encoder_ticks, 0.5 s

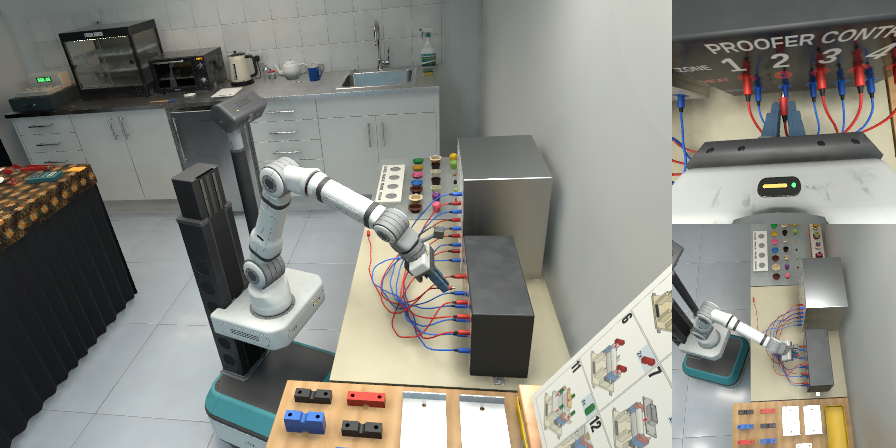R joints 10 18 87 23 45 -40, 700 -52 116, 54 18 -82, 31 -95 0, 10. Torso joints 226. Base. Camera 998 -1059 909, -45 75 -49, 88 46 -11
2163,2257,3043,2304,2563,1593,10,226,0,0,2048

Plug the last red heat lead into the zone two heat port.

2151,2294,2979,2271,2601,1634,0,226,0,0,2048
